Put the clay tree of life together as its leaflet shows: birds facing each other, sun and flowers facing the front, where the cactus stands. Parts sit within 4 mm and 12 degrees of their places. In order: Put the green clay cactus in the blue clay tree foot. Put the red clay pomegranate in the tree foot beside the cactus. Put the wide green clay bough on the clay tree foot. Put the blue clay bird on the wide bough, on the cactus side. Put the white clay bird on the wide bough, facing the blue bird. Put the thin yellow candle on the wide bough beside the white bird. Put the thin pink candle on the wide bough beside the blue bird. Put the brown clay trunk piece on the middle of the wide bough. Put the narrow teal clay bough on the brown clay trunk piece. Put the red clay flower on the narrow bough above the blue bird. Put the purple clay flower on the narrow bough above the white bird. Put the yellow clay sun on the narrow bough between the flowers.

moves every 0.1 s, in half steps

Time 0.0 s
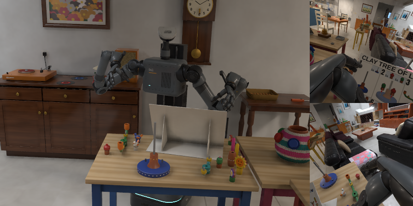C515 R449604725557567453430510429096t517487622i529606624m506607625r482607621e403634817 L592620687429564471462498592096t517513622i529394624m506393625r482393621e610657781

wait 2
Lr501511502
Lr504542495
Lr505564468
Lr504554450
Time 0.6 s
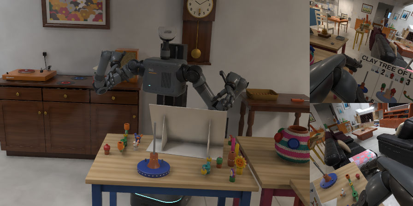C515 R449604725557567453430510429096t517487622i529606624m506607625r482607621e403634817 L592620687429564471462498592096t517513622i529394624m506393625r486434616e610657781

Lr501527455
hold
Lr500501492
Lr500500495
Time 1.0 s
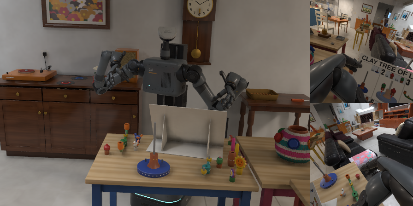C515 R449604725557567452430510429096t517487622i529606624m506607625r482607621e403634817 L592620687429564471462498592096t517513622i529394624m506393625r487461571e610657781

Lr500499496
Rr501490501
Rr504458495
Rr505436468
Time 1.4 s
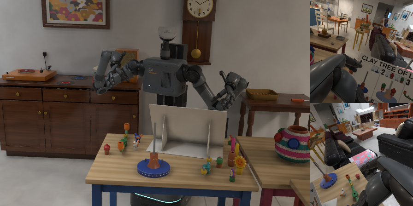C515 R449604725557567453430510429096t517487622i529606624m506607625r483593622e403634817 L592620687429564471462498592096t517513622i529394624m506393625r487460567e610657781

Rr504446448
Rr501474452
hold
Rr500500492
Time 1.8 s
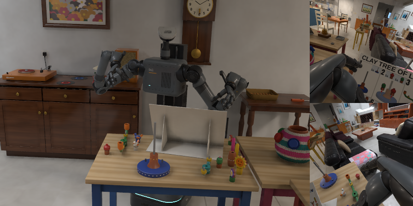C515 R449604725557567452430510429096t517487622i529606624m506607625r487540569e403634817 L592620687429564471462498592096t517513622i529394624m506393625r487460567e610657781

Rr500500497
R500496500 L500496500
R500488500e500488500 L500488500e500488500
R500476500e502476501 L500476500e499476502
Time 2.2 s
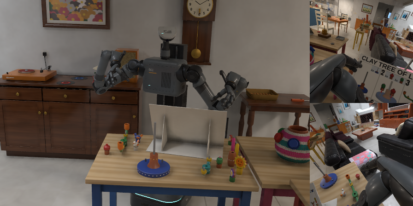C515 R449603724557567453430510429096t517487622i529606624m506607625r487540567e403633817 L592619687429564471462498592096t517513622i529394624m506393625r487460567e610656781

R500464500e500464503 L500464500e499464502
R500456503e498456499 L500456500e501458498
R500446500e498450493 L500446500e507454495
R500448500e498450493 L500448500e507452495
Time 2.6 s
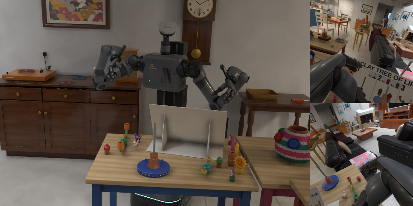C515 R449594725557567452430510429096t517487622i529606624m506607625r487540567e403623816 L592610687429564471462498592096t517513622i529394624m506393625r487460567e611647781

R500456500e498456499 L500456500e501456498
R500458500e500458500 L499458502e500460500
R500460500e502460501 L499460502e499460502
R500462500e502460501 L500460500e499460502
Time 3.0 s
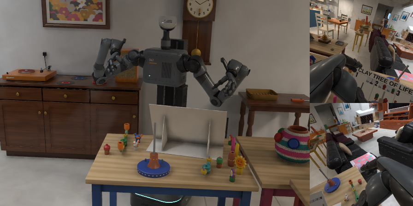C515 R449584725557567453430510429096t517487622i529606624m506607625r487540567e403614816 L592600687429564471462498592096t517513622i529394624m506393625r487460567e611638780

R500460500e502460501 L502460501e500458500
R500460500e502460501 L502460501e499460502
R500456500e500458500 L500458500e500458500
R500456500e500456500 L500456500e500458500
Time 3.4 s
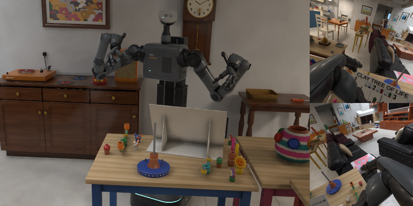C515 R449575724557567453430510429096t517487622i529606624m506607625r487540567e403605816 L592591687429564471462498592096t517513622i529394624m506393625r487460567e611629780

R500460500e500458503 L500458500e499458502
R500458500e500458503 L500458500e500458500
R499456502e500456500 L500456500e500456500
R499456502e500458500 L500458500e500458500
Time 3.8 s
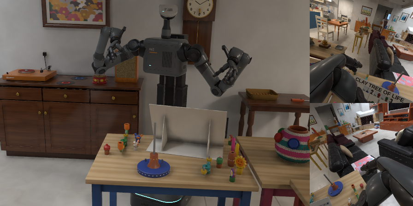C515 R449566724557567452430510429096t517487622i529606624m506607625r487540567e403596816 L592582687429564471462498592096t517513622i529394624m506393625r487460567e611620780

R502462501e502462501 L500462500e499460502
R502470501e503466505 L500470500e493464505
R500480500e503476508 L500480500e492474506
hold
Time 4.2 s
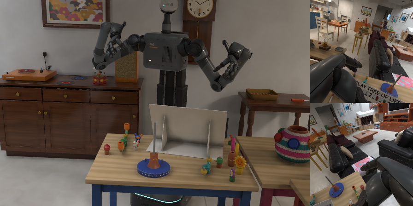C515 R449560725557567453430510429096t517487622i529606623m506607625r487540567e403589817 L592576687429564472462498592096t517513622i529394624m506393625r487460567e610612781

hold
hold
hold
hold
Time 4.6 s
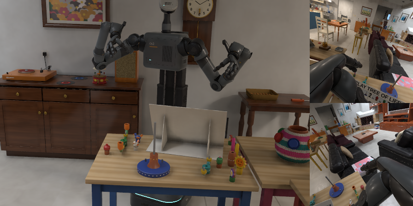C515 R449560725557567453430510429096t517487622i529606624m506607625r487540567e403589817 L592576687429564472462498592096t517513622i529394624m506393625r487460567e610612781

hold
B502500505
B505500513
B508500523
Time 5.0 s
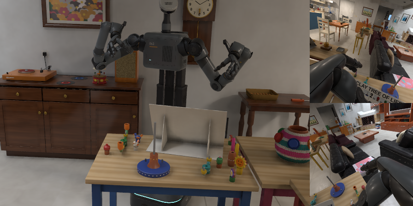C515 R451559722559567454432510428096t517487622i529606624m506607625r487540567e403589815 L595575688430564470459499591096t517513622i529394624m506393625r487460567e610612782

R501500496 B511500532
L501500498 B515501541
R503500497 L503500500 B518501549
L503500500 B520501554
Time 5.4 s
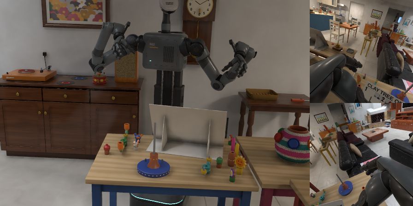C515 R462559707564567462441510420096t517487622i529606623m506607625r487540567e402588795 L609575692434564461448498586096t517513622i529394624m506393625r487460567e612612786

B522501559
B525502566
B527502572
B528502576
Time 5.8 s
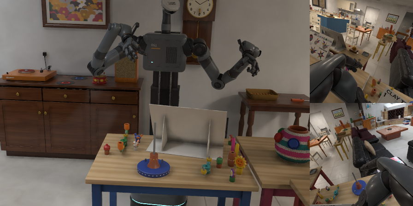C515 R483559687570567475459510409096t517487622i529606624m506607625r487540567e407588762 L630575701443564449432498573096t517513622i529394624m506393625r487460567e614612794

R504500498 L503502500 B529502578
B530502582
B531503583
B531503584
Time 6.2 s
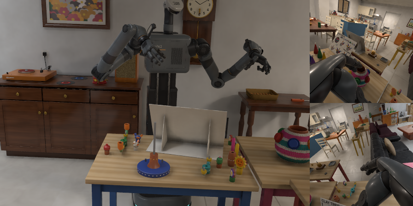C515 R514559668574567493482510402096t517487622i529606624m506607625r487540567e421588723 L652575719458564436416498554096t517513622i529394624m506393625r487460567e613612805

B531503582
B530502579
B529502577
B528502576
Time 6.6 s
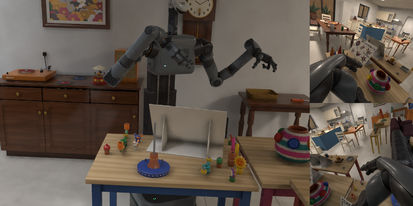C515 R546559658574567511506510401096t517487622i529606624m506607625r487540567e443588689 L669575740474564428406498533096t517513622i529394624m506393625r487460567e611612814

B527502573
B525502566
B523502560
R497500500 B520502553
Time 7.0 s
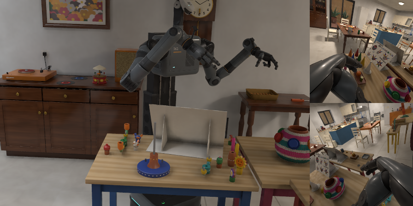C515 R575560655570567525525510404096t517487622i529606624m506607625r487540567e469588665 L680576760488564424401498514096t517513622i529394624m506393625r487460567e607612822

L498498499 B517501545
R496498502 B515501538
B512501531
B508501524
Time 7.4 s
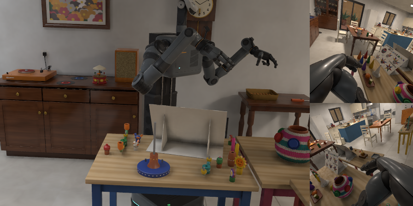C515 R590560656567567533535510407096t517487622i529606623m506607625r487540567e486588653 L683575771497564423400498503096t517513622i529394624m506393625r487460567e605612826

B505501514
R494498500 L497498500
hold
hold
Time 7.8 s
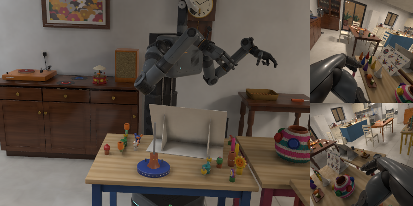C515 R592559656566567534537510408096t517487622i529606624m506607625r487540567e489588651 L684575773498564423400498502096t517513622i529394624m506393625r487460567e604612826

hold
hold
R500500503500498500500 L498500499499502502500 B500500500
R493502515500486506500 L486496488492508506500
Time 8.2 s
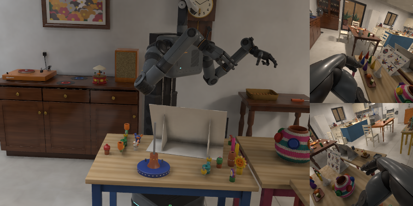C515 R592559657566567535538510408096t517487622i529606623m506607625r487540567e489589651 L683575772496563423400498503096t517513622i529394623m506393625r487460567e604612826

R484502531499470510500 L473490474485516514500t500499500
R471502552500450516500t500505502i500498501m500498501 L456484454473530525500i500501500m500501500
R461500569504432517500t500502501m500498500e515504497 L443478440464540535500e526512464
R452490580509422513500t500504501m500498500e528512501 L430466440458548543500t500498501m500502500e529514454
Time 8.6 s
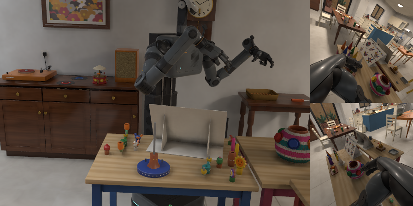C515 R584560670539572557570517431096t517490623i529604624m506605625r487540567e489588651 L671570762466542416406481528096t517512622i529395624m506394625r487460567e607613822

R444476583519416509500t500512503i500494502m500493500r500500498e531510501 L425454443455552546500t500498501i500501501m500502500e526512454
R436462580530418502500t500502501i500498501m500497500r500500501e518500497 L427444456455554549500e519504474
R432450573541424498500t500506501i500495501r500500499e515500497 L432438465457554550500t500499500i500502501m500502500e519504472
R432434560554436502500t500496499i500499500m500499500r500500501e528508501 L443434474459552554500t500499500e522510456
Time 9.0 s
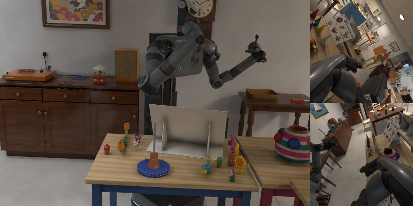C515 R569550688498554584595527484087t517496624i528598626m506601625r487540566e494589651 L655557754428497431435468569096t517510623i529396624m506396625r487460567e612615815

R442426545565448511500t500502501i500499500m500497500 L455430479460550558500t500498501i500502501m500502500
R458422524574460522500t500510502i500498500m500492500r500500498 L469430481465550562500
R474422509576470531500t500502499i500502498m500497499r500500501 L483432480471548565500t500498501i500502500m500502500
R488424495574478543500t500499499i500503498m500499500r500500501 L493432478476546567500m500502500
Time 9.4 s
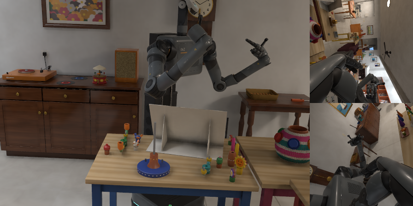C515 R560532693470503595588539527077t517501625i528592627m506596624r487540566e502593653 L649540751422448466481468593093t517508623i529399625m506398625r487460567e616618802

R503430484569484552500t500496498i501506498m500501500 L501432474481546571500t500498500i500502500m500503500
R518438473567488558500i501505497 L511438469487544573500t500497500m500501500r500500499
R527446465564490561500t500501500m500498500 L521444463493544573500t500490502i500505501m500505500r500500497
R538456459563490565500t500501500i500503498 L529450457498544575500t500498500i500501500m500502500r500500499
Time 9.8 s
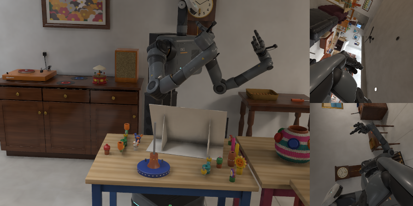C515 R564517686473447580565552556082t517498624i528596625m506596625r487540567e505596654 L653526745453412493528478593084t517502624i528402625m506402624r487460565e615619790

R546464456560490565500t500507501i500503500m500496500r500500499e488506505 L533458452502542574500t500494501i500503500m500504500r500500499
R553474451559488567500t500501500i500498500m500498500r500500499 L534464445505542573500t500503499i500498499m500501500r500500502
R559484448556486567500t500504500i500496500m500498500 L534470442505544573500t500497500i500502500m500504500r500499500e488504492
R563496443556486567500t500511501i499491501m500494500r500500498 L535480438508544573500t500502499i500501500m500501500r500500501e490504502
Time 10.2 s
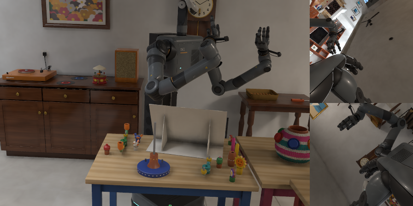C515 R577511674502412548533546582076t517502624i528595625m506593625r487540566e503597655 L663518733505400497564501577081t517501624i528403625m506405624r487459566e613620784

R567504441556486564500t500501500i500499500m500498500r500500501 L538490432511544573500t500498500m500502500e488504495
R568516440557486563500t500500499m500499500r500500501 L535496432511544573500t500502499i500501500m500499500e490504494
R569526438557486563500t500502500i500499500m500498500r500500499 L530504428512544574500t500498500i500501500m500503500e498502506
R568536437557486563500t500497499i500501499m500501500r500500501 L526516424512542574500t500500499m500501500e498502506
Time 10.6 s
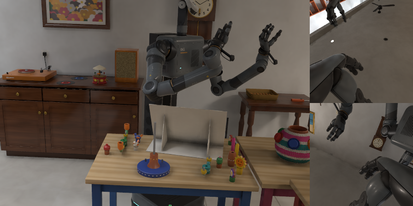C515 R593515659542410512507516598069t517506624i528593625m506590625r487540566e500598656 L672518717552417479577534553079t517501624i528405625m506406624r487460566e612621784

R566544438560486559500t500499500i500498500m500499500 L523524422514542573500t500497500i500501500m500502500e495502496
R565556437561486558500i500498499r500500501 L517532422514542573500t500492501i500504500m500504500r500500498e495500490
R563564436562486556500t500503500i500499500m500497500 L510540421514540573500t500499500i500502500m500501500r500500501e497500492
R559574435564490555500t500510500i500497500m500494499r500500497 L501550419514538576500i500502500r500500501e497500492
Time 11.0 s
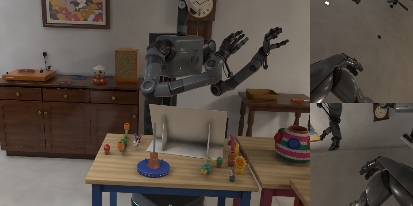C515 R608528645576437483499472596069t517505624i528591625m506589625r487540567e496598656 L676527699576456452563569536072t517496624i528407625m506409625r487460566e611621782

R552580440562492551500t500501500i500497500m500499500r500499500 L493556423515538574500t500502500i500501500m500499500r500500501
R547586443562494548500t500502500i500496500m500498500r500500499 L483564422518536574500t500498500m500502500
R541592446560496547500t500496500m500501501r500500502 L475570422519534572500t500499500m500502500
R535598448560498544500 L465576427522534572500t500498500e504498490
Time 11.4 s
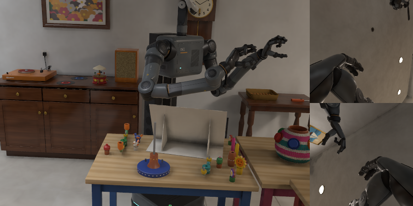C515 R619549632592480467512433574063t517507624i527587625m506587625r487540566e493598657 L672543680570505429527590533071t517496624i528408625m506410625r487460567e610621778

R527602447558502543500r500500501 L457578431525532569500t500492500i500504500m500504500r500500498e521492503
R521604452557504541500t500500499i500499500 L450578438526530565500t499500500i500499500m500501500r500500501e524490502
R513606458555506540500t500501500m500499500 L443580443527528563500t500495500i500502500m500503500r500500499e518492494
R506610463552510537500t500503500i500498500m500497499r500500499 L435580449530526557500t500503500i500502500m500499500r500500501e513494488
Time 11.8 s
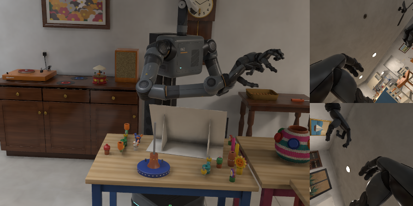C515 R623574622591522465536416540064t517507624i527587625m506587625r487540567e490598658 L659561667541547422492587548066t517493624i528410625m506412625r487460566e613620777

R497610463551512536500t500502500m500498499r500501500 L430578455534526553500t500501500i500502500m500501500e513494485
R492614467551512536500t500504500r500500499 L424578463535528551500t500499500i500499500m500501500
R486612470550514538500t500501500i500499500r500500501 L420576468538528548500t500494500i500501500m500504500r500500499
R480612475547516538500 L417574476540530545500t500501500i500499500m500501500r500500501
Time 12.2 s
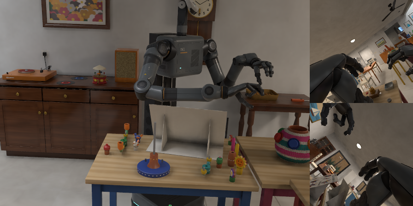C515 R620600615577558472561421504059t517510624i527585625m506585624r487540567e487598659 L641579659502575434476565572062t517491624i527411625m506414625r487460566e615618774

R473614479544516538500i500498500m500499500 L414572484541532541500t500494500i500504500m500504500r500500499
R463612484541516538500t500504500m500498500r500500499 L409570492543534539500t500501500i500501500m500501500r500500501
R457608489540516537500t500501500r500500499 L405566500545538539500t500499500i500504500
R450606494537516537500t500503500i500499500 L404560510548546539500i500499500m500501500
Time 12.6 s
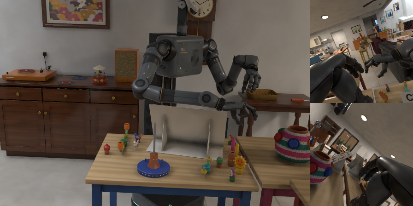C515 R611625613555583486578444474056t517511624i527584625m506583624r487540566e484597658 L619595659464587465485531594059t517490624i527414625m506416625r487460567e618616769

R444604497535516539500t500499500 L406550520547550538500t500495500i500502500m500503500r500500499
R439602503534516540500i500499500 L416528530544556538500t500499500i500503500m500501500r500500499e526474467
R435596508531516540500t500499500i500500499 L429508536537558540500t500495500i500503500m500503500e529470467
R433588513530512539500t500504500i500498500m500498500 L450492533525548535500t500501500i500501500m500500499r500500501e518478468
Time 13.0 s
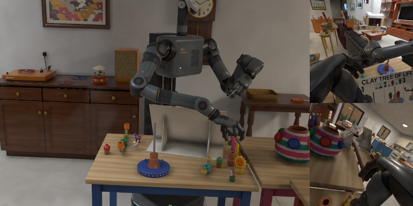C515 R596647614528596503586477454056t517511624i527583624m506583624r487540566e481594658 L601600667437576512520502598054t517487624i527416625m506418625r487460566e623611762

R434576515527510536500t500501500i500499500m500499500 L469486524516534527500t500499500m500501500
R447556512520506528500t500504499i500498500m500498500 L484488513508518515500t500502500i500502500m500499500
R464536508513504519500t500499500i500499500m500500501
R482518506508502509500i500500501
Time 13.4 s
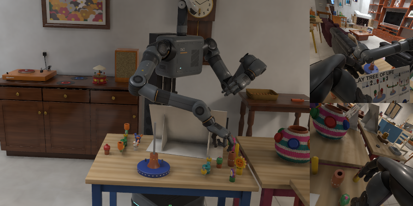C515 R585658617510598516586499448052t517513623i527581624m506582625r487540566e479591656 L598598670432570523531499595054t517488624i527417625m506418624r487460567e623609758

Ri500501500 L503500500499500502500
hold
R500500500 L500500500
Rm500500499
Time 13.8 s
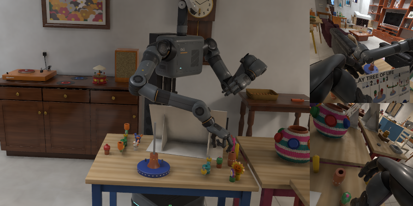C515 R585658617510598517586500448054t517512624i527582624m506582625r487540566e479591656 L598598670431569523532500595055t517489624i527418625m506418624r487460567e623609758

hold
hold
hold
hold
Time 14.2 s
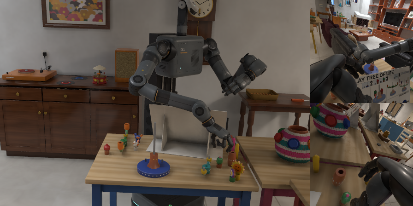C515 R585658617510598517586500448054t517512624i527582624m506582624r487540566e479591656 L598598670431569523532500595055t517489624i527418625m506418624r487460567e623609758

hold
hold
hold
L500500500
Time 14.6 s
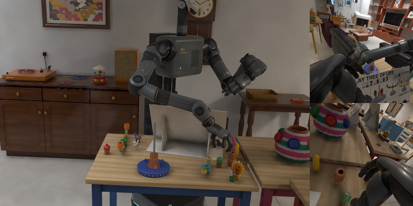C515 R585658617510598517586500448054t517512624i527582624m506582624r487540566e479591656 L598598670431569523532500595055t517489624i527418625m506418624r487460567e623609758

hold
hold
R497516503
R495532506500502500500t500501500i500499500
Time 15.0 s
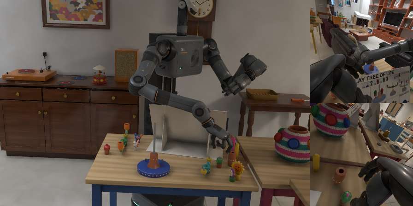C515 R585661618510598517586500448054t517512624i527582624m506582624r487540566e479592656 L598598670431569523532500595055t517489624i527418625m506418624r487460567e623609758

R495548509m500499500
R495554509t500503500i500497500m500498500
R496552510t500504500i500498500
R502546510t500511499i500495500m500495500r500500498
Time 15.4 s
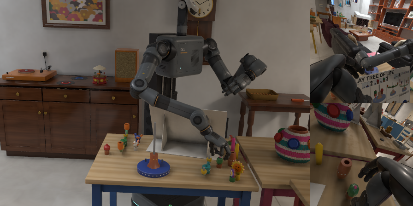C515 R584671620510598517585500448049t517515624i527580624m506580624r487540566e480596659 L598598670431569523532500595055t517489624i527418625m506418624r487460567e623609758

R503540508t500503500i500497500m500496500r500500501
R503532508t500509499i500494500m500495500r500500499
R503518505t500497500i500499500m500499500r500500501
hold
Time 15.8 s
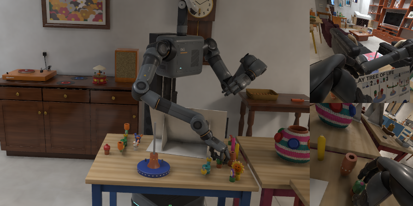C515 R585677621510598517585500448039t517520623i526575624m506576624r487540566e483600661 L598598670431569523532500595055t517489624i527418625m506418624r487460567e623609758

Ri500502500r500500501
hold
Rt500502500i500498500m500498500
Rt500509500i499492500m500492500
Rt500512500i499489500m500489500
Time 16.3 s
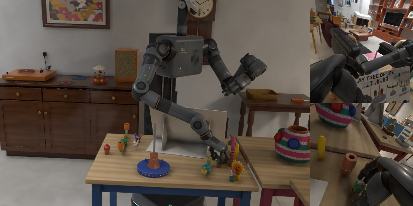C515 R585677621510598517585500448034t517522623i526572625m506572624r487540567e483600661 L598598670431569523532500595055t517489624i527418625m506418624r487460567e623609758

Rt500511500i499489500m500489500
Rt500501500i500499500m500499500
Rt501511497i500495498m500496498r500500498
Rt503523491i499489496m500491495r500500497
